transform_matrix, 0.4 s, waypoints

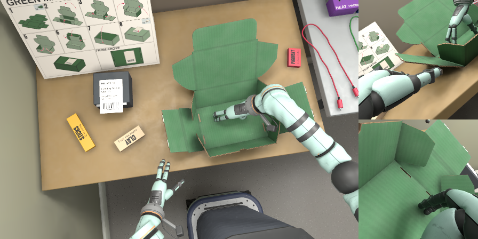R 528 0 833, 1 2 -100, 9 100 2, 81, tips 13 -10 103, 18 90 104, 2 90 105. L 337 243 890, 16 -27 -95, -98 8 -19, 41, tips 64 -55 84, 20 -104 97, 3 -113 98. Base. Camera 354 203 1810, 20 -3 -98, -15 -99 0
right matrix: -0.996 0.093 0.006 0.528 0.093 0.996 0.020 0.000 -0.004 0.020 -1.000 0.833; gripper: 0.081; thumb: 0.013 -0.010 0.103; index: 0.018 0.090 0.104; middle: 0.002 0.090 0.105
left matrix: -0.126 -0.979 0.160 0.337 -0.959 0.078 -0.273 0.243 0.255 -0.188 -0.949 0.890; gripper: 0.041; thumb: 0.064 -0.055 0.084; index: 0.020 -0.104 0.097; middle: 0.003 -0.113 0.098
base: 0.000 0.000 0.000

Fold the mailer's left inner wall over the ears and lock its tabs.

right matrix: -0.996 0.085 0.000 0.527 0.085 0.996 -0.001 -0.001 0.000 -0.001 -1.000 0.827; thumb: 0.013 -0.011 0.103; middle: 0.005 0.088 0.106
left matrix: -0.141 -0.977 0.157 0.336 -0.957 0.094 -0.276 0.245 0.255 -0.189 -0.948 0.889; gripper: 0.081; thumb: 0.017 0.011 0.104; index: 0.018 -0.089 0.105; middle: 0.003 -0.090 0.105
base: 0.000 0.001 0.000
